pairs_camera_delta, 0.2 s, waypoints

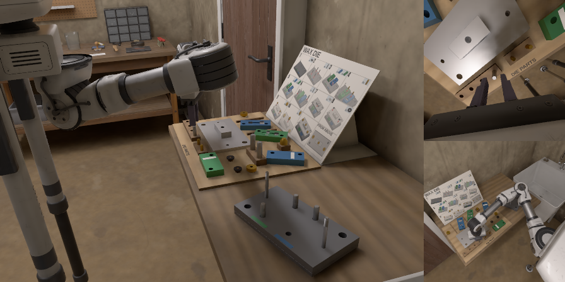R -60 -71 1168, 5 90 43, -19 43 -88, 28. Base. Camera 519, -5 -90 -43

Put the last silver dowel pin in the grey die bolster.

position x=+1 y=+17 z=+8 rotation rx=+0.2 ry=+0.1 rz=+0.3 | base forward=+0 left=+0 turn_left=+0.0
